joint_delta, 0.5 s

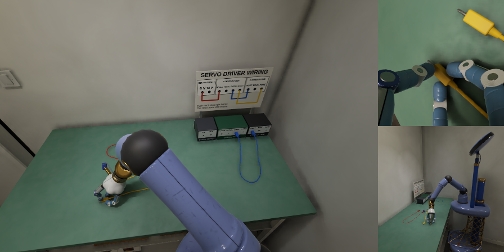R joints -47 50 -10 98 -104 -40 -125, 398 458 17, -13 58 -80, 18 -78 -59, 19, tips 0 -18 146, 16 7 146, -15 7 146. Torso joints 521. Base. Camera 22 140 751, 73 -9 -68, -12 -99 0

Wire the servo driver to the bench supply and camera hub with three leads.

R500497499501498499502491t500505500i496500501m503500501 B500500500
